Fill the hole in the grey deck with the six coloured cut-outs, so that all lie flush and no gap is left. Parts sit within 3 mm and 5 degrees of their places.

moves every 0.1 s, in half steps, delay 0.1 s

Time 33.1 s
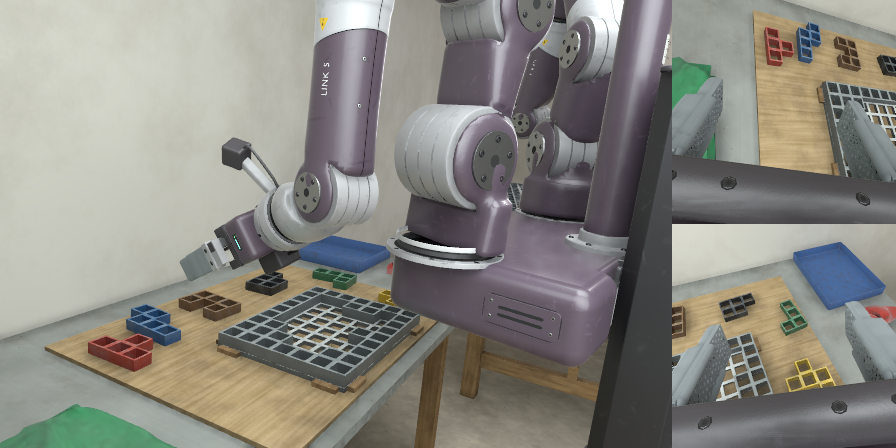C512 R556521545442539572572483568094e594437472 L468549410441548565563477574094e511453378

hold
B504499500
B514496500
B528492500
B540488500
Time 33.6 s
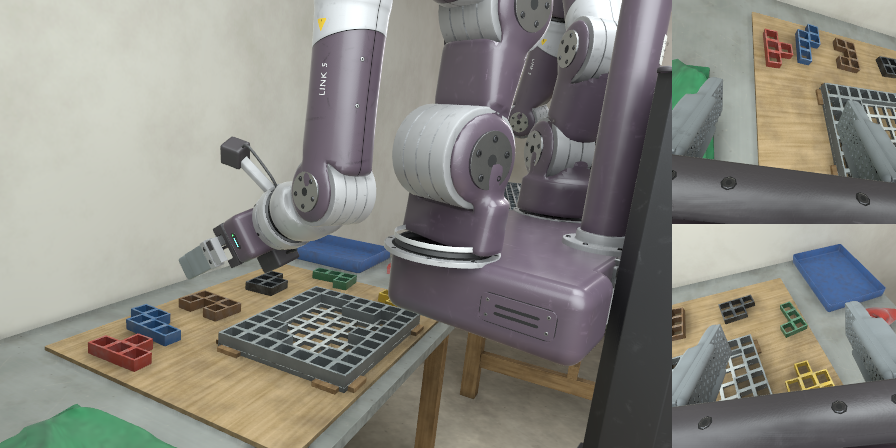C512 R554520549442538572572483567094e590437477 L466548413441548565563477574094e508453382

L493502514 B550485500
B557483500
B560482501
B558483501
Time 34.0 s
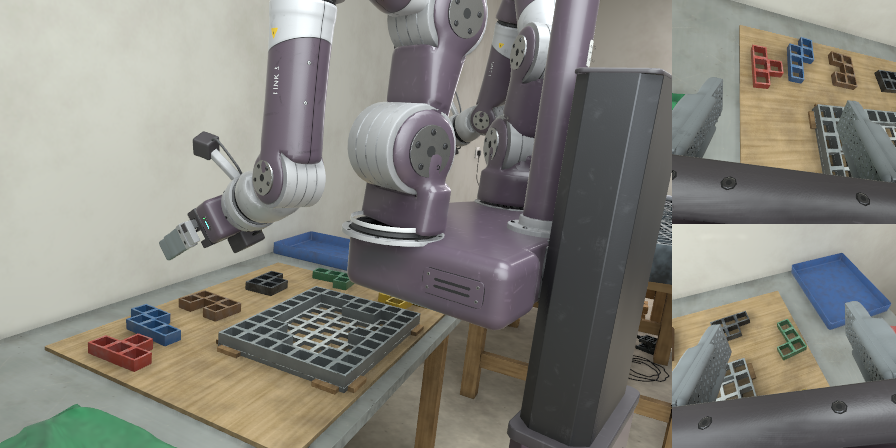C512 R539521571442539571572483568094e577437498 L451549435441549565563477574094e494453403

B553484500
B544487500
B533490500
B519494500
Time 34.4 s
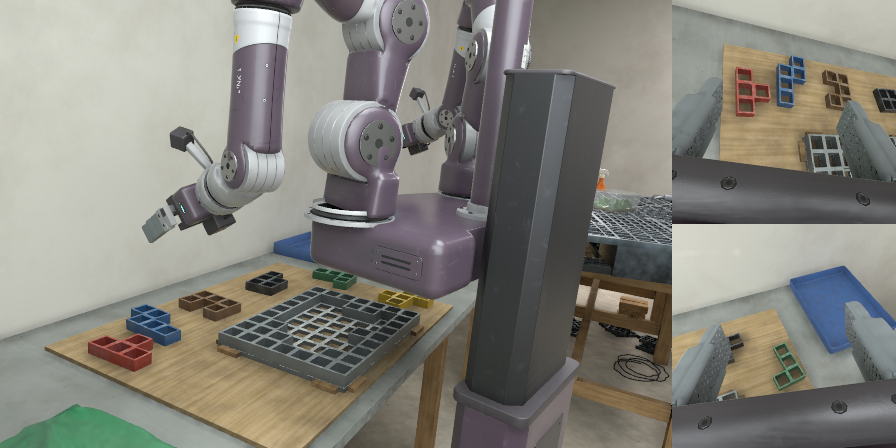C512 R528521588442539571571483568094e566437514 L440549453442549565563477574094e484453419

hold
hold
hold
hold
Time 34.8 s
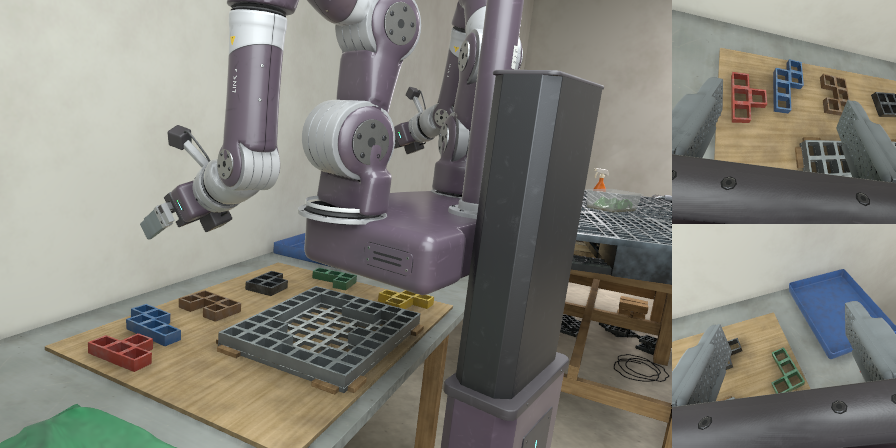C512 R528521588442539572572483568094e565437515 L440548453441548565563477574094e483452421

hold
hold
hold
hold
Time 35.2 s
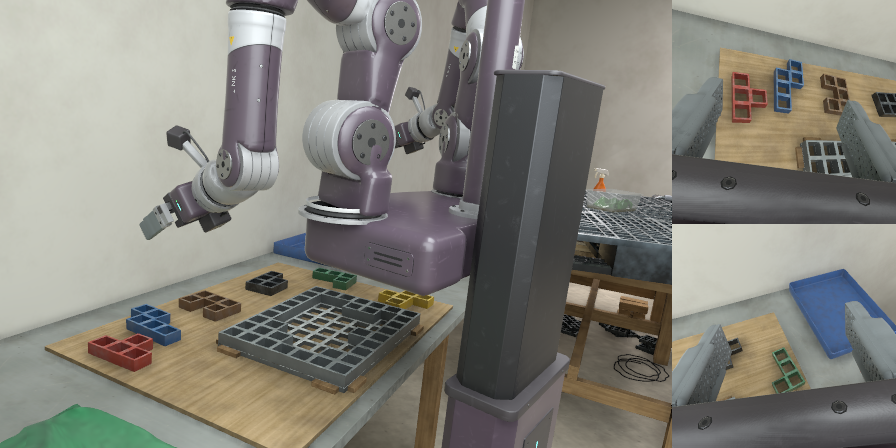C512 R528521589442539571572483568094e565437516 L440549453441548565563477574094e483453421

hold
hold
L495504497499500498500
L485512492496498495500e483502496
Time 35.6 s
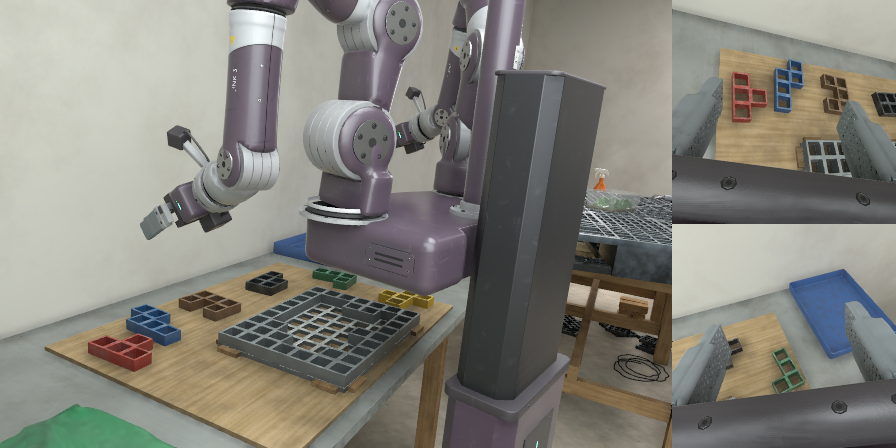C512 R528521588442539572572483568094e565437516 L439549453442549565563477574094e482453421

L466526479493492488500e467504491
Re502502496 L445544465487484482500e455508496
L424556456485478476500e453516506
L412562454483472473497e450522515
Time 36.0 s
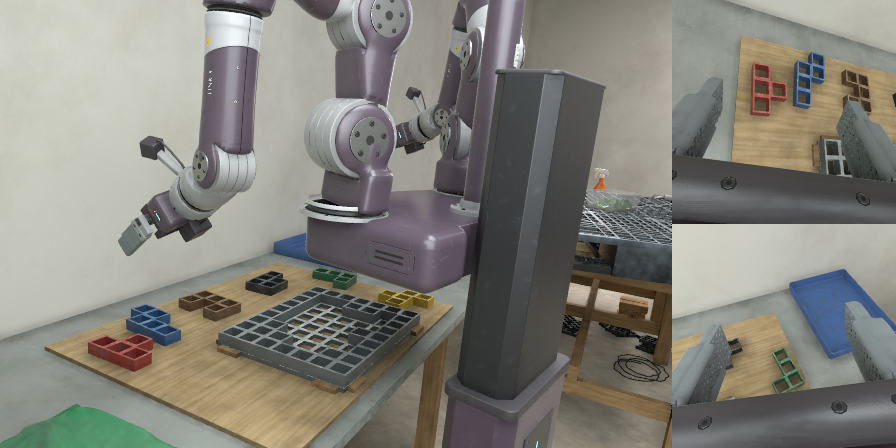C512 R528521589442539571572483568094e565437516 L431556448442558557555476580094e476454419

Re500498503 L402560457483466473500e448524522
L399558467485462473492
L395556481487458475500
L397556495488452473490
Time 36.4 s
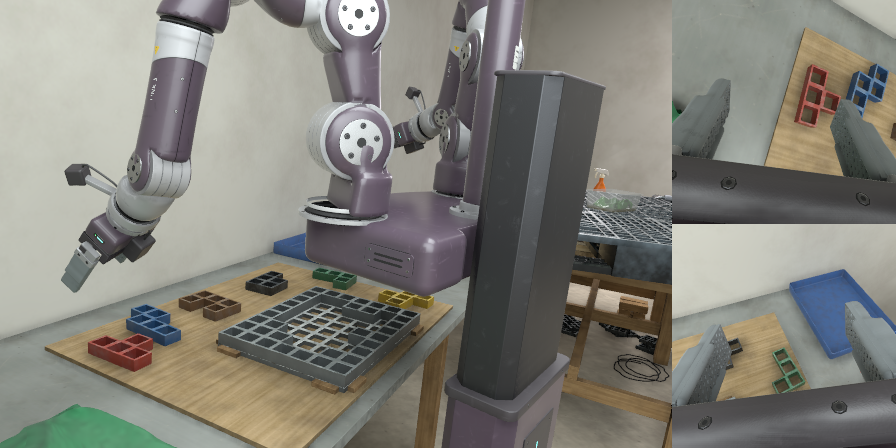C512 R528521588442539571572483568094e565437516 L407571439445576534526477594083e461461425

L401556515491446474500
L409554537495444475490
L428552563498442476500
L448548585502442475490
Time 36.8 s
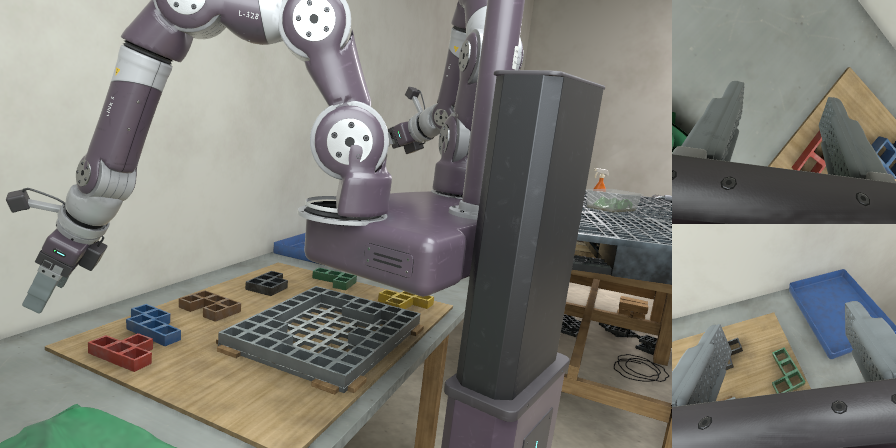C512 R527521588442539572572483568094e565437515 L388583446453588510483480597063e449472438

Re500498500 L475544601506446476500e499576577
Re500498500 L495540609509452477490e496570574
L512538610508456478500
L527538613509460477490
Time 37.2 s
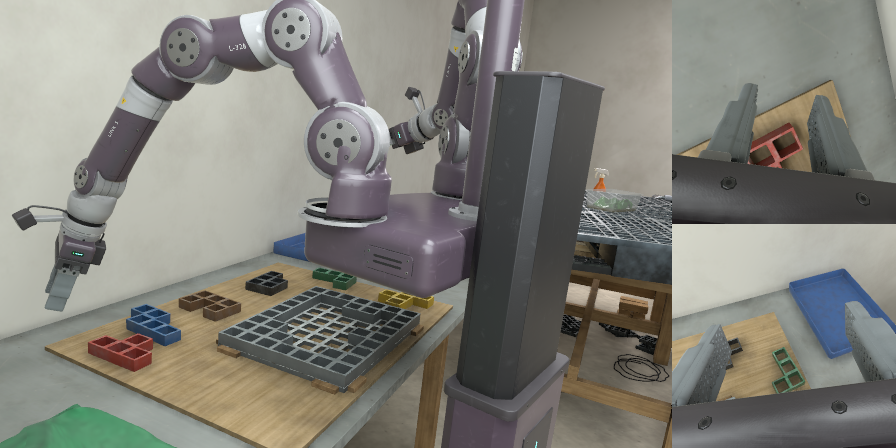C512 R528521589442539571572483568094e565437516 L385592465466594500450481585043e448484450

L538534611508464478500
L550532609508468478493
L560530606508472475500
L566532601508474475500
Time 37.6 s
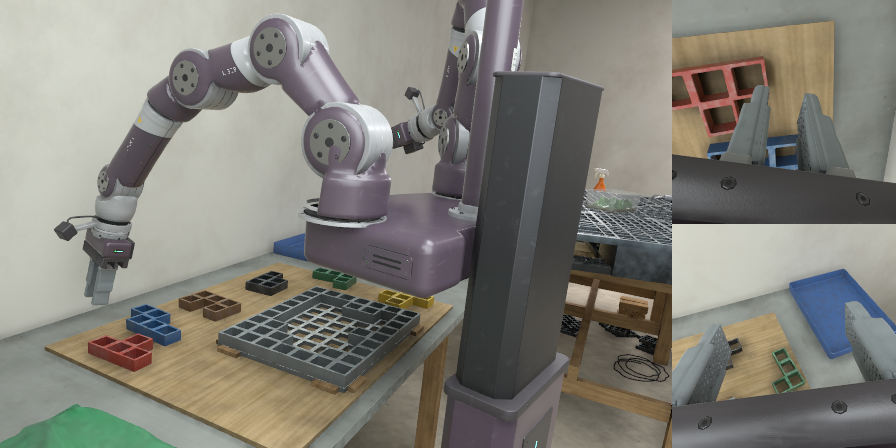C512 R528521589442539572572483568094e565437516 L394600491484599498426490566026e447495468

L567538593506478476500
L564544579505482481500
L548542554504488486500
L529532528504494492500
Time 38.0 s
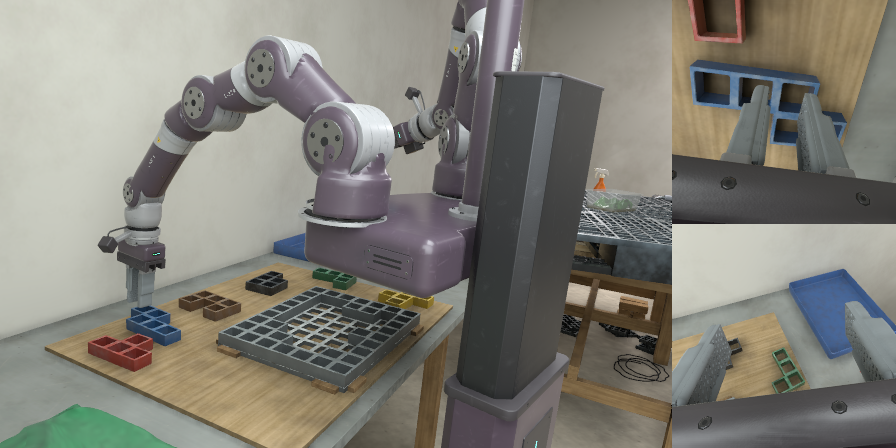C512 R528521589442539571572483568094e565437515 L407609508498600499417499555026e449504478

L512518511
L504506502
hold
hold
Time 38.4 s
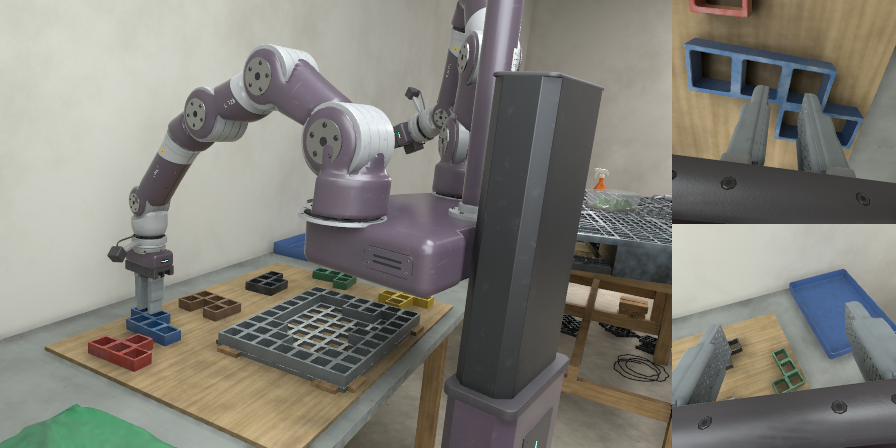C512 R528521589442539571572483568094e565437515 L408612509500600500416500554026e449507479

hold
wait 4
L500502494
L498508491
L498516491
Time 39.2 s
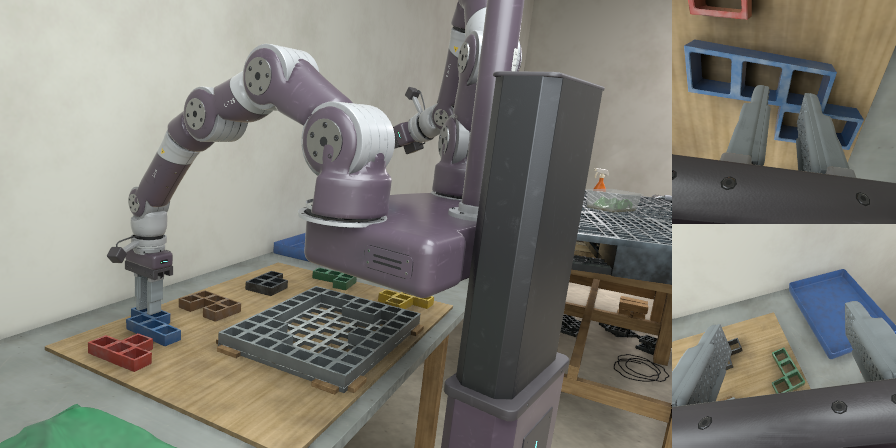C512 R528521589442539571572483568094e565437516 L408613508500600500416500554026e448507478

L498522494
L500528497
L502528499
L502528499
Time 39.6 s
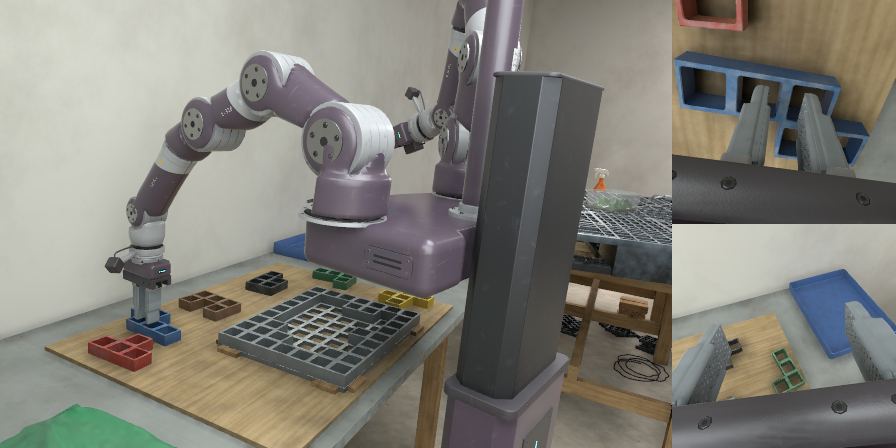C512 R528521589442539571572483568094e565437516 L407618508500600500416500554026e448512479

L502524499500500500500
L502514499
L500506500
hold
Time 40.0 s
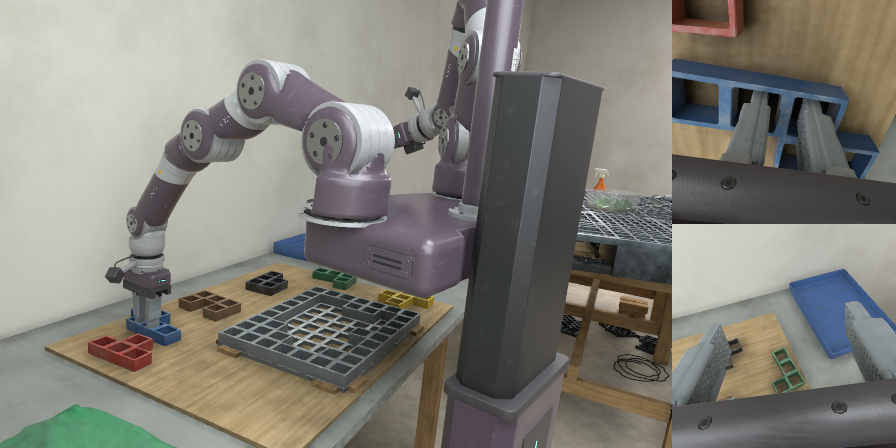C512 R528521589442539571572483568094e565437516 L407622508500600500416500554026e447516479

hold
hold
L502498499500500500474
hold
hold
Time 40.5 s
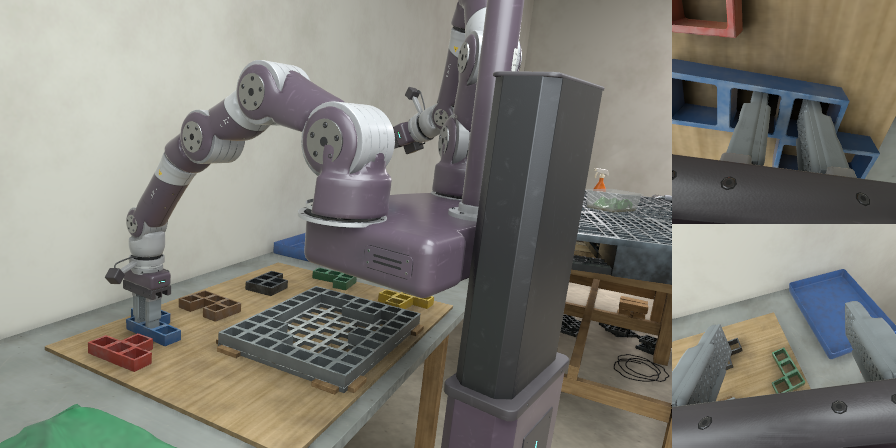C512 R528521589442539571572483568094e565437516 L407622508500600500416500554024e447516479

hold
hold
hold
L503486497
L504472499500498500500
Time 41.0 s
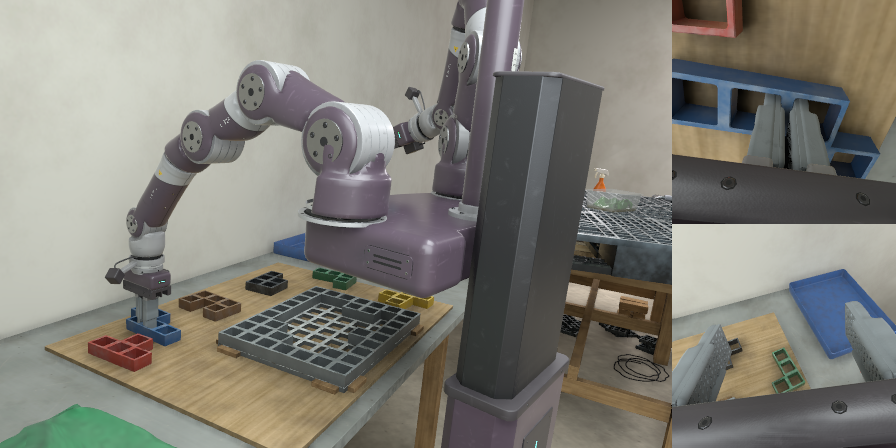C512 R528521589442539571572483568094e565437516 L407622508500600500416500554008e447516479

L513446500500488500500
L527426501500476500500
L547432503502460499500
L564456504500446497500
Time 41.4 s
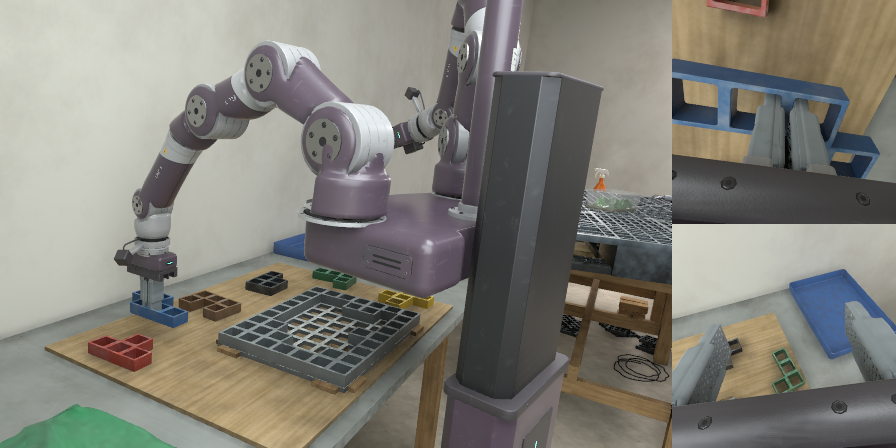C512 R528521589442539572572483568094e565437516 L413609508499600501408499539008e451501479

L570478506499438498500
Re500498500 L572492508499434498500e538476508
L573498506500434497500
L574498504500434497500
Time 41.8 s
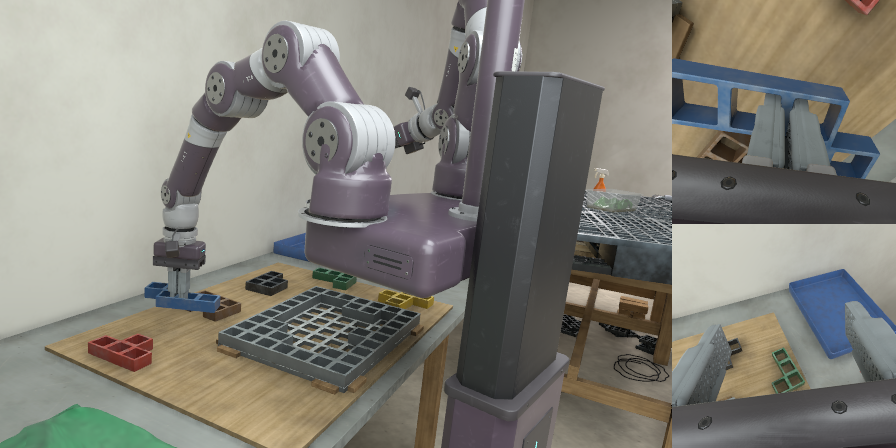C512 R528521589442539572572483568094e565437516 L427607510500600500400500494008e459495480

L574498504502434499500
L573498506500436500500
L573498506499436498500
L572498505500436497500
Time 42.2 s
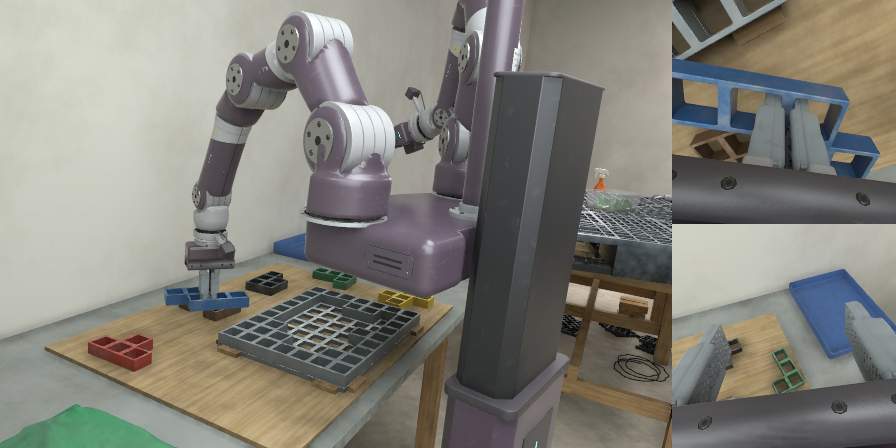C512 R528521589442539572572483568094e565437516 L441607511499600500411499454008e465491482

L572500505502434499500
L572500505502434499500
L574498504502434499500
L572498505502436499500
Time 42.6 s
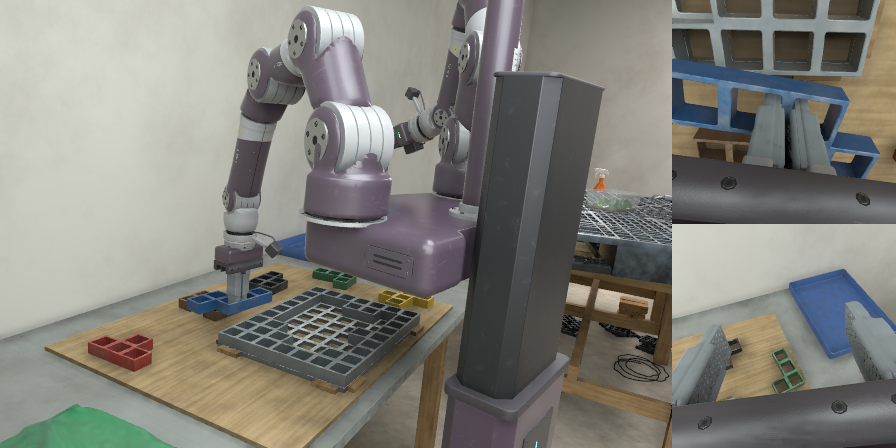C512 R528521589442539572572483568094e565437516 L456607513499600500443500418008e473488485

L572498505499436498500
L573498506499434498500
L573498506502434499500
L570498506502436499500
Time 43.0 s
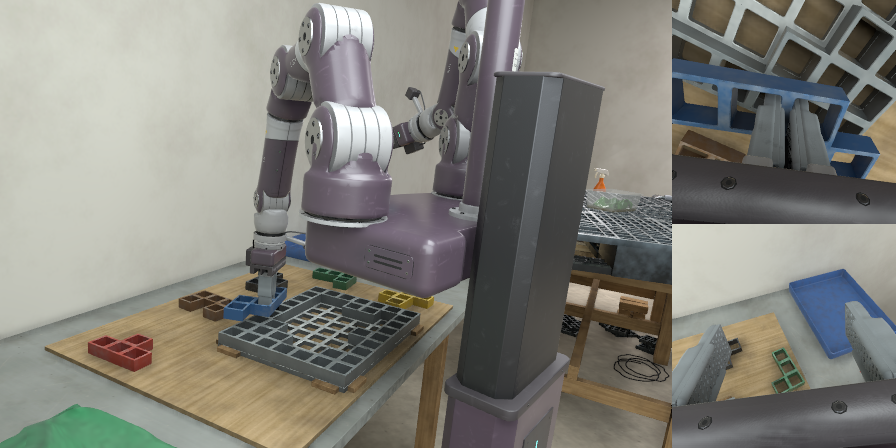C512 R528521589442539572572483568094e565437516 L471607514499600499487499401008e482486487

L572498505502436499500
L572498505502434499500
L572500505500434497500
L572500505500434497500
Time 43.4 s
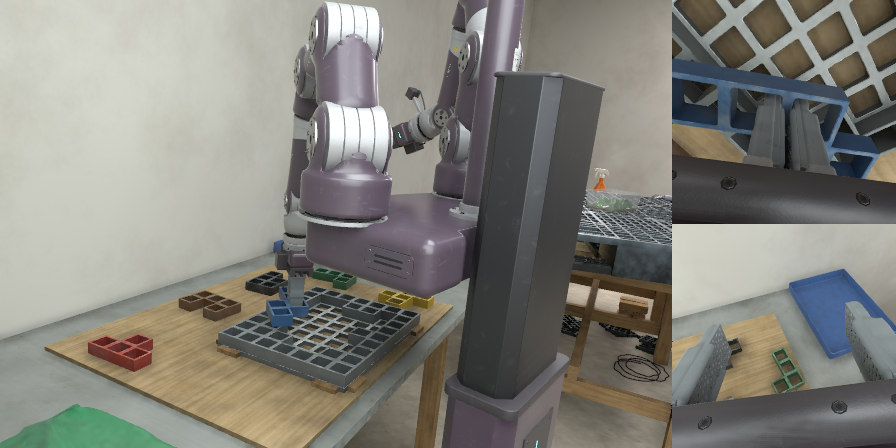C512 R528521589442539572572483568094e565437516 L488607516500600500540500408008e494485490

L572498505500436500500
L570498506500436500500
L568502506500440497500
L558508504500446497500
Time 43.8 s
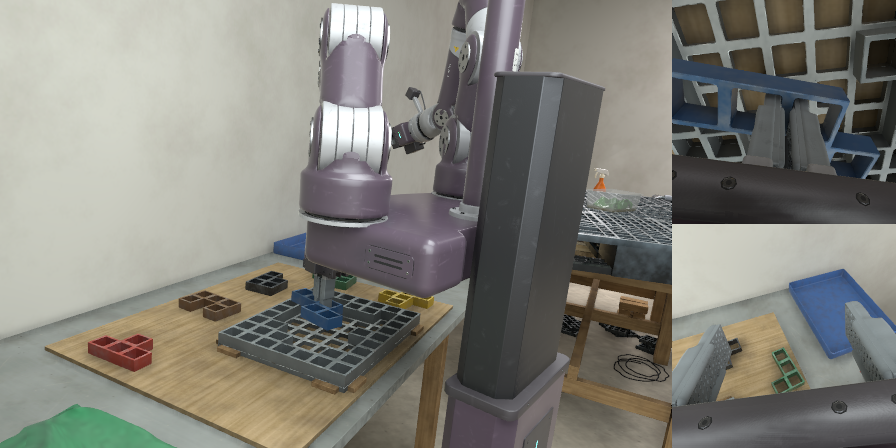C512 R528521589442539572572483568094e565437516 L503607517500600500577500436008e504485491

L541516502500462500500
L523522502500478500500
L508518501
L502508499502498499500
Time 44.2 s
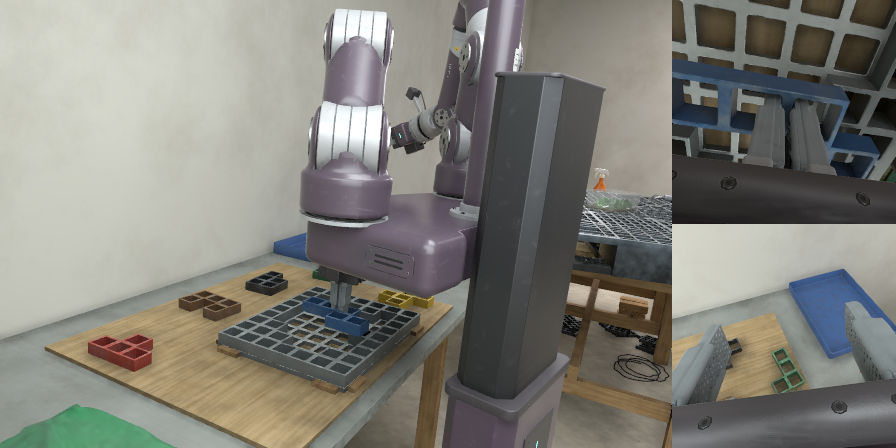C512 R528521589442539571572483568094e565437516 L509611518500600499588500452008e508489493

hold
hold
hold
hold
L495498497
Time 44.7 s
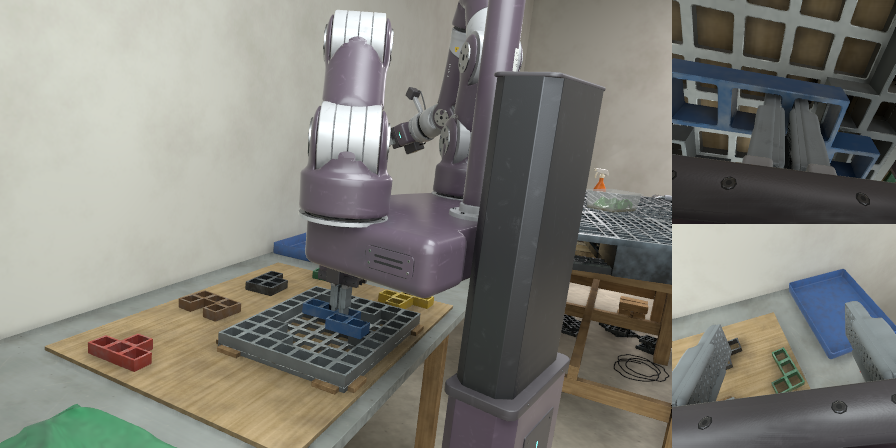C512 R528521589442539571572483568094e565437516 L509611518500600500588500452008e508489493

L492498494
L491498492
L494502492
L496506495
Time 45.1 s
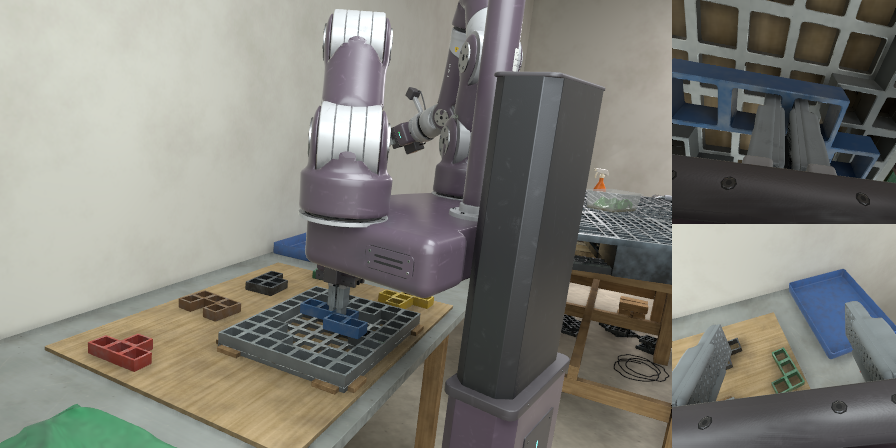C512 R528521589442539571572483568094e565437516 L507611517500600500588500452008e507489493

L497508497
L499508498
L500510497
L500510497
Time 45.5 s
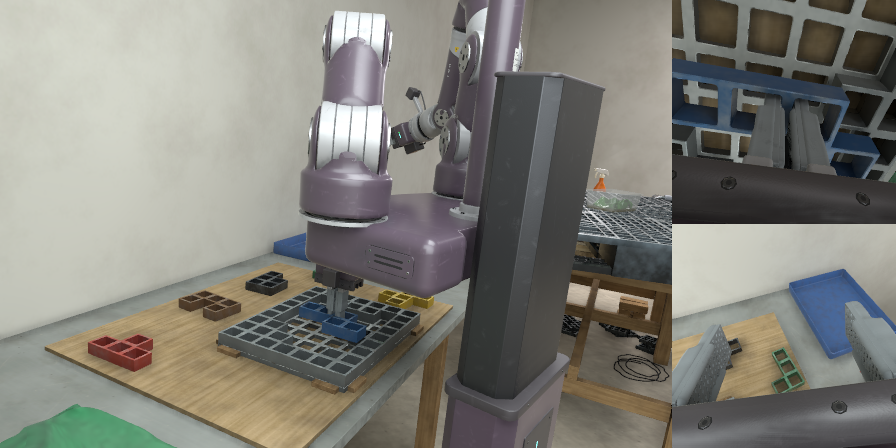C512 R528521589442539571572483568094e565437516 L507613517500600500588500452008e507490493

L500510497
L499510498
L499510498
L502510499
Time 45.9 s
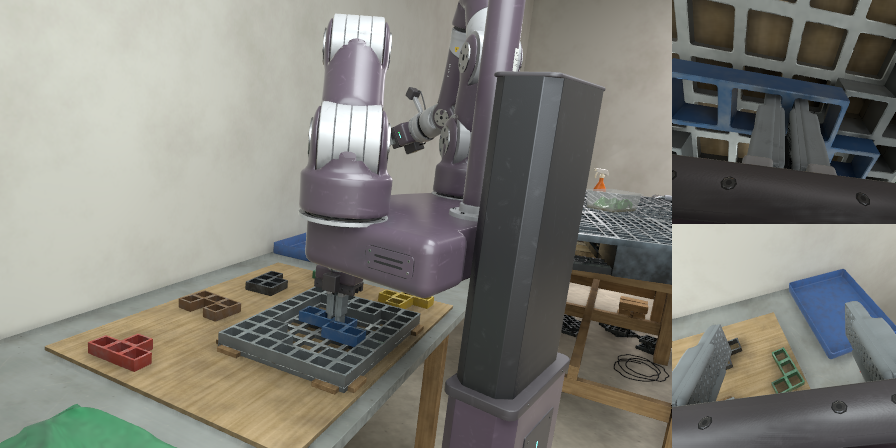C512 R528521589442539571572483568094e565437516 L507616517500600499588500452008e507493494

L502510499
L502510499
L500510497
L499510498
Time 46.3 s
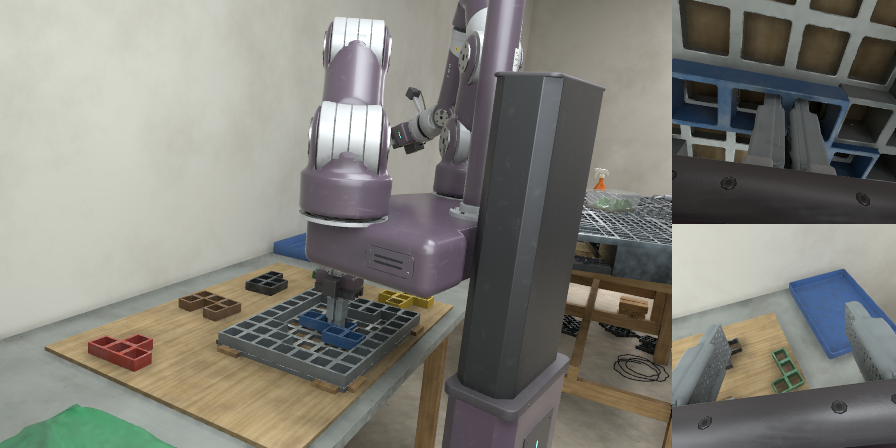C512 R528521589442539571572483568094e565437516 L507619517500600500588500452008e507495495

L499506498
hold
hold
L500500497500500500517
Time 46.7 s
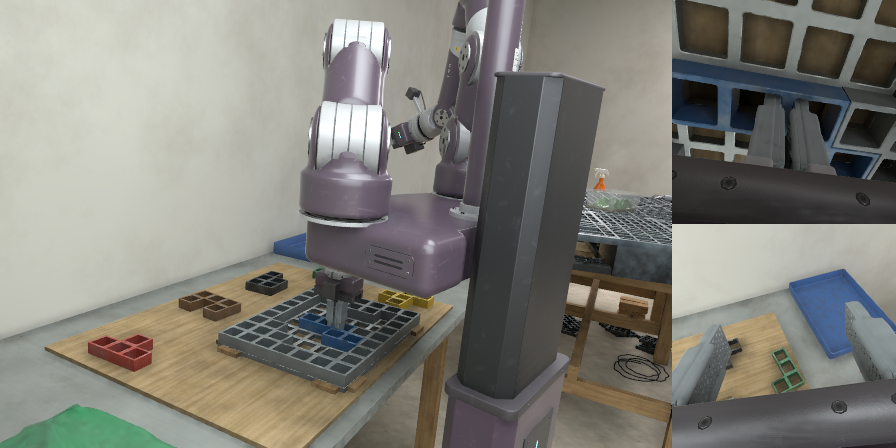C512 R528521589442539571572483568094e565437516 L507620517500600500588500452008e507496495

hold
hold
hold
L499494498
L499484498
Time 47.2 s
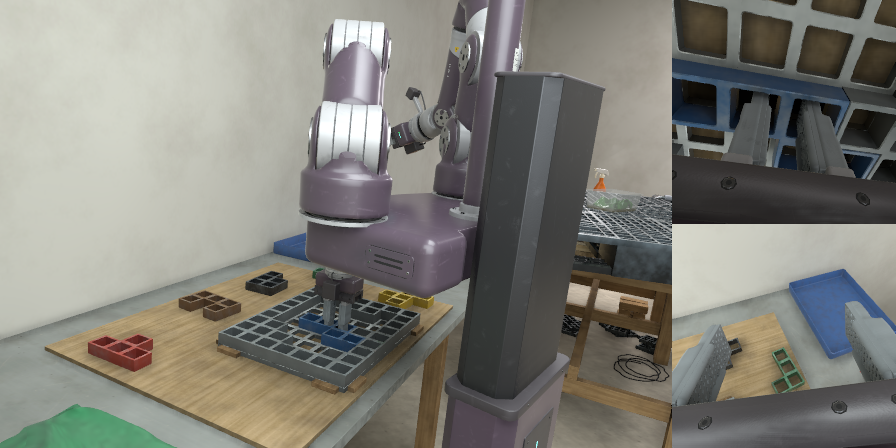C512 R528521589442539571572483568094e565437516 L507620517500600499588500452025e507496495

Re500498500 L500468497e499478477
L500446497
L492436496503504500500
L475452492511512501500
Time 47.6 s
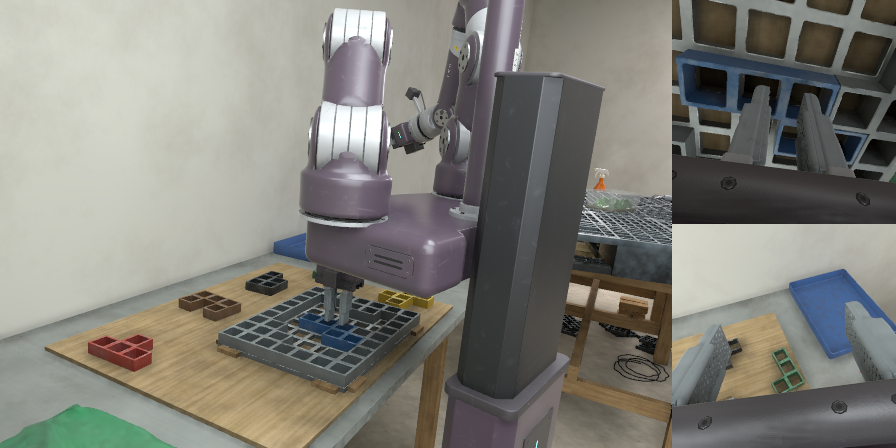C512 R528521589442539571572483568094e565437516 L507611517500600500588500452025e507491492

L460476489518516503500
L456490488518518506500
L458496491515516506500
L464498491515514506500
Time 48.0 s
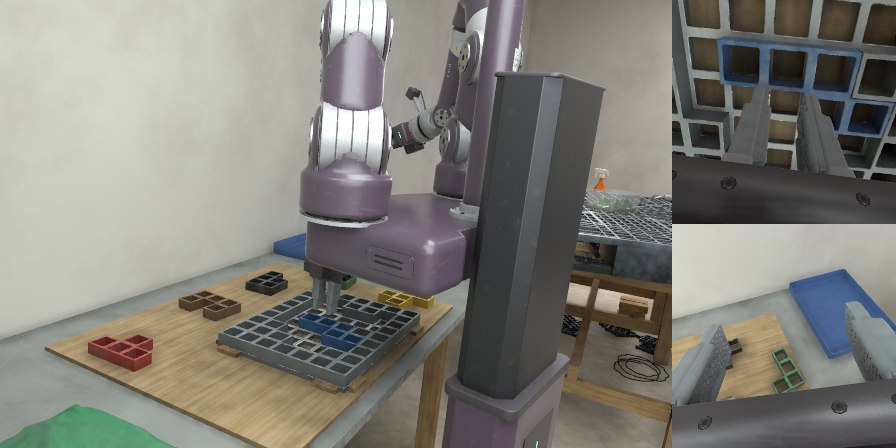C512 R528521589442539571572483568094e565437516 L499607515498599513581509441025e502484485

L465498493516514507500
L468498490515516506500
L458498488516518510500e478502477
L424496480522528523500e461496491
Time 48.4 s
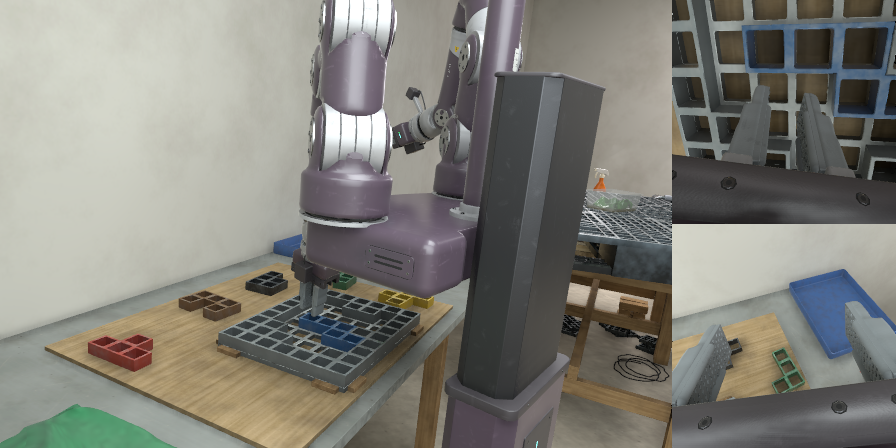C512 R528521589442539571572483568094e565437516 L492607513496597525572520434025e498485477

Re500502497 L388496472524538538500e439498502
L377498462511542541500e424500512
Re501506489 L379500458495542541500e425502500
L379498458485542538500
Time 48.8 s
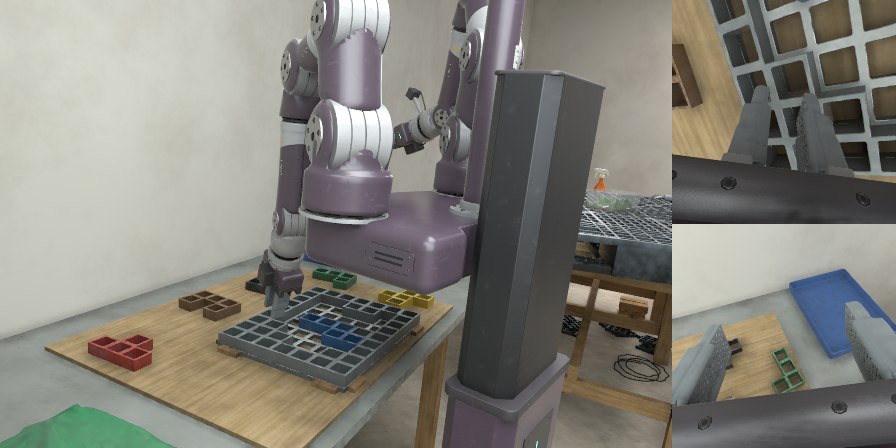C512 R528521589442539571572483568094e565437516 L468606506481591537542541419025e483485477

L382500455480542535500
L383496457477542532500
L385498456473542527500
L385500456468542521500
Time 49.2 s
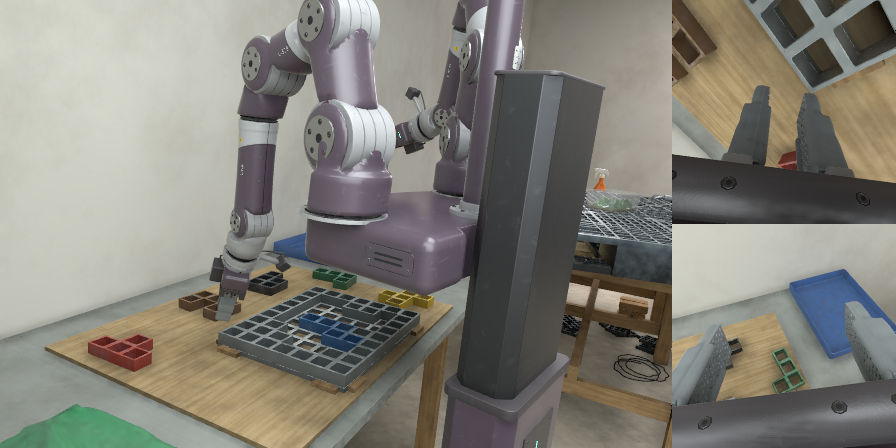C512 R528521589442539571572483568094e565437516 L447606498472591531510535407025e473485472

L392500458466540513500
L415500464470532502500
L440500472475526492500
Re502500499 L451500476477522488500e438494507
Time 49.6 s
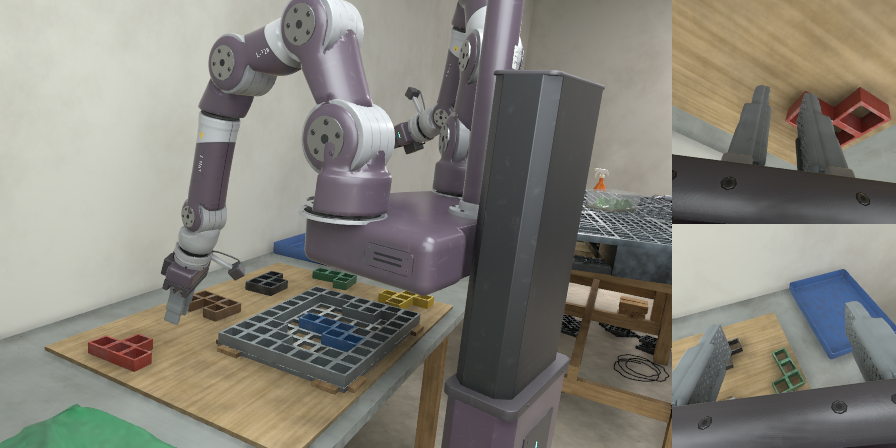C512 R528521589442539571572483568094e565437516 L427606491474595519482515403025e462486467

Re502500499 L450500474480520488500e419488521
Re502500499 L454502479484518490500e417490522
Re502500499 L464506485489514491500e432494518
Re502500499 L473504486492510494500e454500510
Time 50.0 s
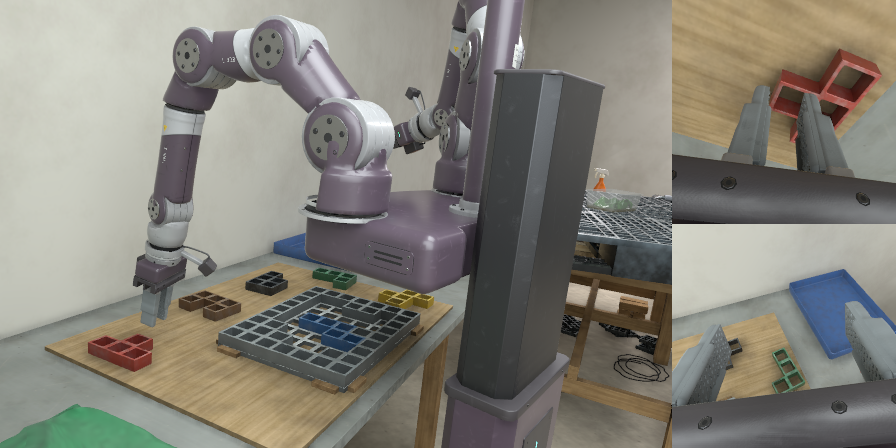C512 R527521589442539571572483568094e565437515 L417608486486599508468503405025e443484471

Re502500499 L477504488494508492500e469506500
L479504494496508493500
L481504495496510493500
L479504491495512494500
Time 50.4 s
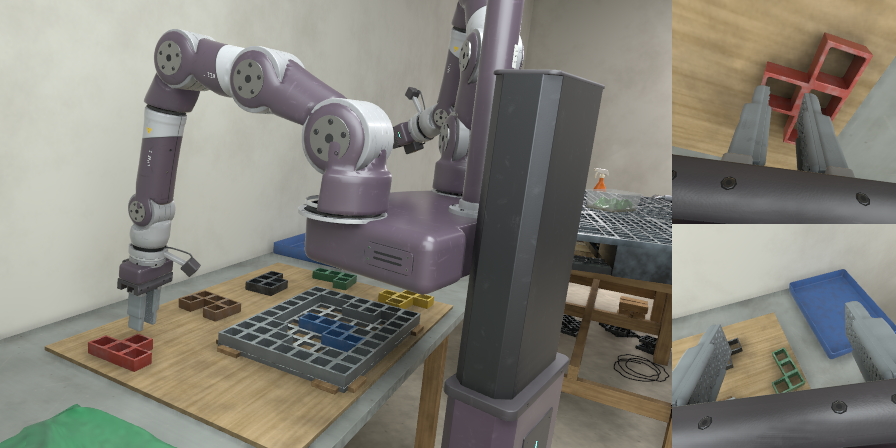C512 R528521589442539571572483568094e565437515 L414609484491599505463502407025e439486471

L480506488494510492500
L481514490494510492500
L481524490495510491500
L485522492496508493500
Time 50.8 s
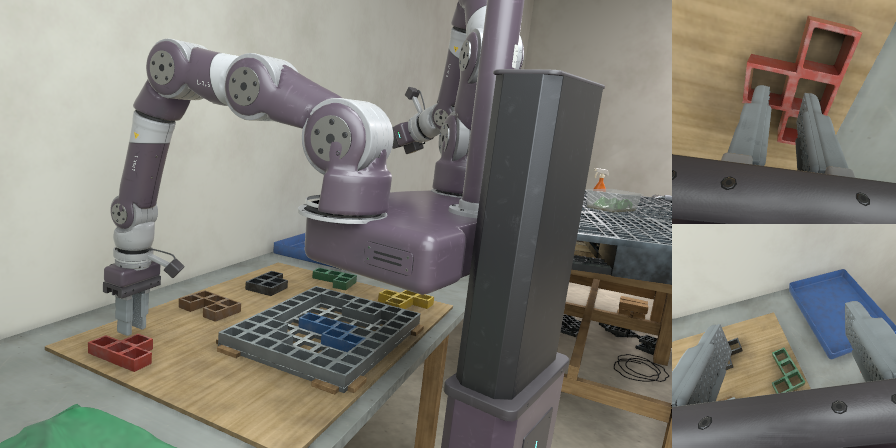C512 R528521589442539571572483568094e565437515 L409613482499600501455500411025e435492469

L492512496497504497500
hold
hold
hold
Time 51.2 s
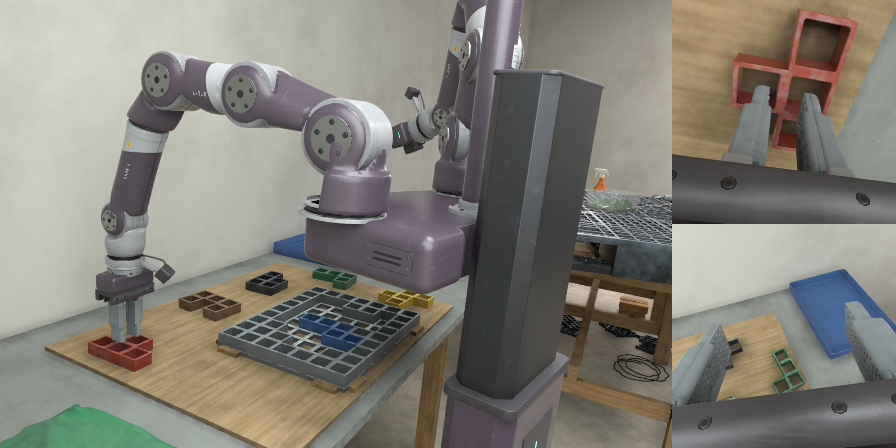C512 R528521589442539571572483568094e565437515 L407615481500600500453500411025e435494469

hold
L504504499
L506510498
L506518498
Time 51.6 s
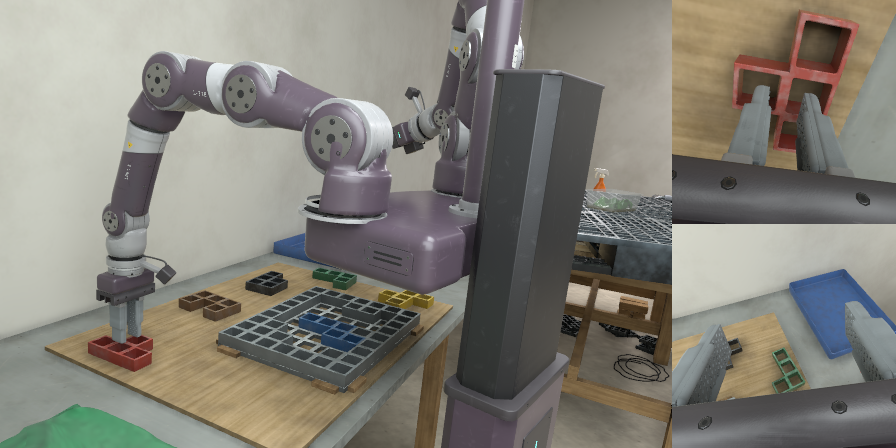C512 R528521589442539571572483568094e565437515 L408616481500600500454500411025e435495469

L503522497
L502526499
L502524499
L502516499
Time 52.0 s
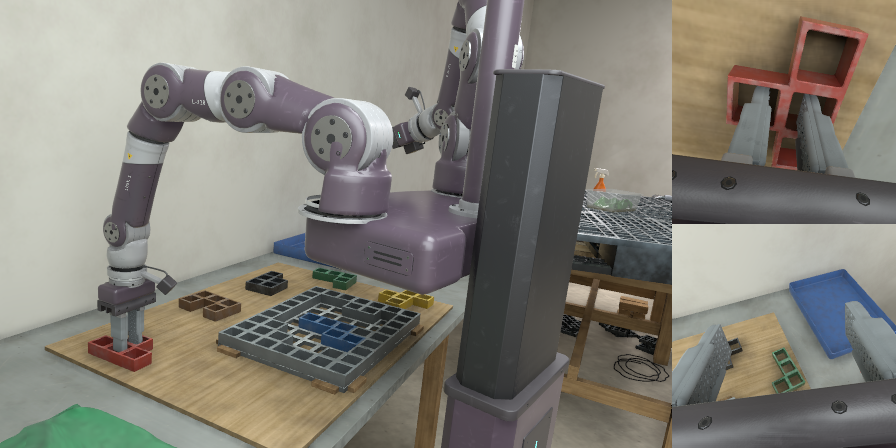C512 R528521589442539571572483568094e565437515 L408621481500600500454500411025e434499469

L502506499
hold
hold
L502498499500500500475
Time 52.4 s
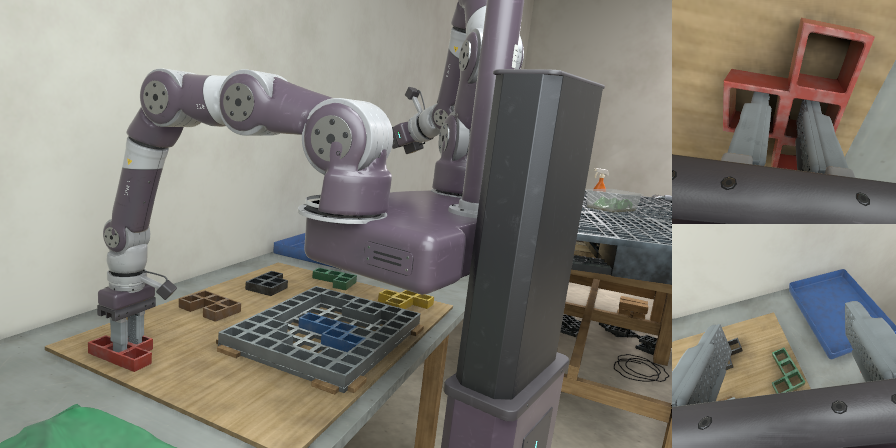C512 R528521589442539571572483568094e565437515 L408622481500600500454500411025e434501469

hold
hold
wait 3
L503488500
L504472502500502500500
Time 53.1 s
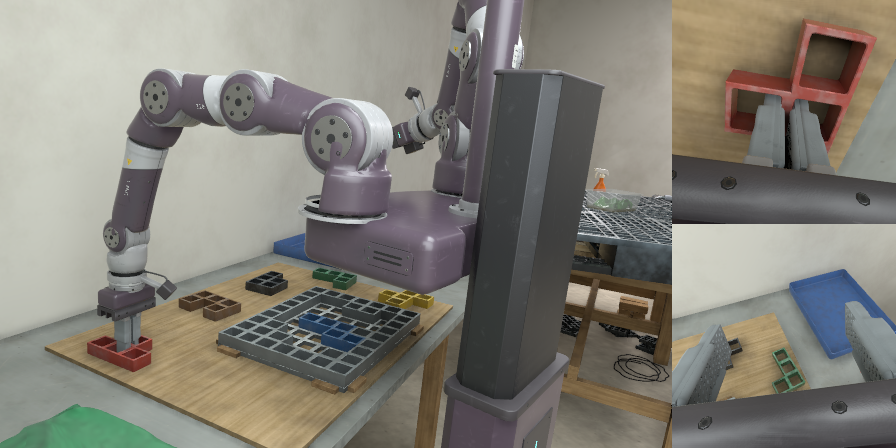C512 R528521589442539571572483568094e565437515 L408622481500600500454500411008e434500469

L514446507500512500500
L529428512500524500500
L549438521500540500500
L564460530500554500500
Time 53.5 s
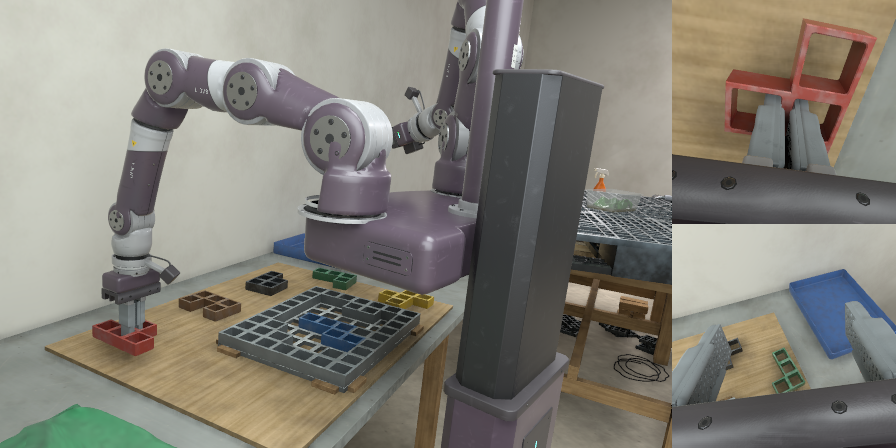C512 R527521589442539572572483568094e565437515 L412611483499600500443500418008e438488472

L571482535499560498500
L574494535499564498500
L574498535502566499500
L574498535502564499500
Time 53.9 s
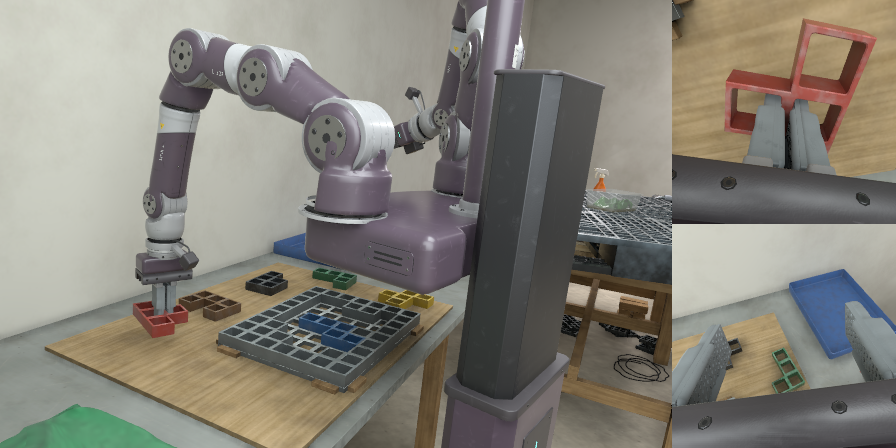C512 R528521589442539572572483568094e565437515 L425607490500600500416499445008e444484478

L574498535500564500500
L574500535500564500500
L574500535500564500500
L574498535500564500500
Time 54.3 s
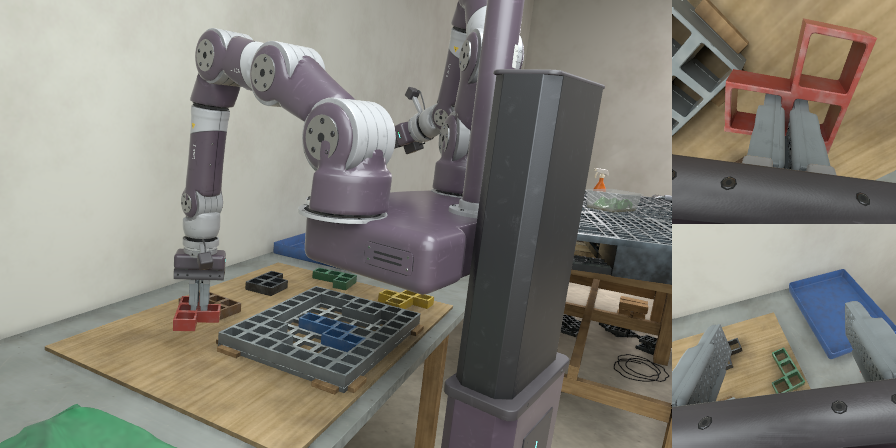C512 R528521589442539572572483568094e565437515 L442608498500600500400500495008e455482489

L574498535499564498500
L574498535500564497500
L574498535502564499500
L574498535502562499500
